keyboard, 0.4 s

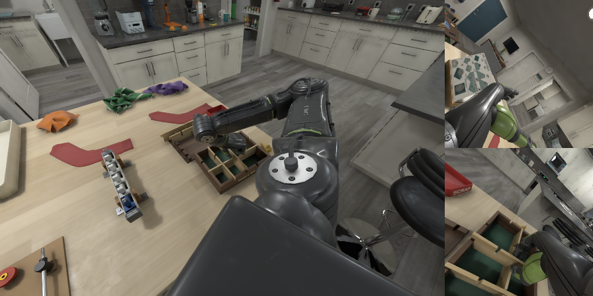R 44 505 448, 7 100 2, 85 -7 52, 16, tips 15 32 124, 24 62 125, 6 63 125, -10 41 62, -22 40 56. L -483 56 63, -25 -8 96, 97 -2 25, 96, tips 15 12 123, 21 -106 124, 4 -106 125, -13 -107 122, -28 -104 102. Base. Head -57 46. Camera 586, 0 72 69, 100 0 0

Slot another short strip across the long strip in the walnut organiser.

R> a6 r17 s1 i2 q2 j6 ring 0 0 3 little 1 -1 2
